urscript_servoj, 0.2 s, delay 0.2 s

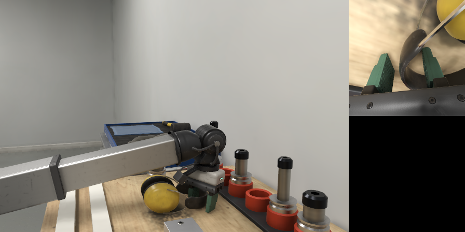R joints 2 100 256 260 3 -105 -37, 964 -28 17, -9 5 -100, -58 81 9, 46. Camera 652 -731 369, 31 94 -14, 95 -31 0
servoj([0.0355, 1.7417, 0.256, 0.260, 0.0441, -1.8311, -0.6457])
rq_move(131)

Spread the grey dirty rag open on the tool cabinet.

servoj([0.0295, 1.7748, 0.258, 0.262, 0.0348, -1.8530, -0.7017])
